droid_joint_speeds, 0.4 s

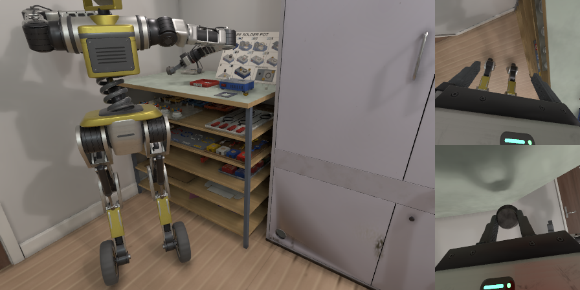R joints 44 80 -57 91 -35 54 -83, 459 -321 928, 36 79 -50, -91 42 1, 39. L joints 102 15 -90 95 -78 92 -100, 403 -2 1003, 0 0 -100, 0 -100 0, 110. Torso joints 384. Base. Camera -1120 -3 1156, 86 -31 -41, -35 -93 -3

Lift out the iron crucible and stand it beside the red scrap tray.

[0.03, -0.36, 0.04, -0.51, 0.09, 0.37, -0.30, 0.73, 0.00, 0.00, 0.00, 0.00, 0.00, 0.00, 0.00, 0.00, 0.000, 0.000, 0.000, 0.000]
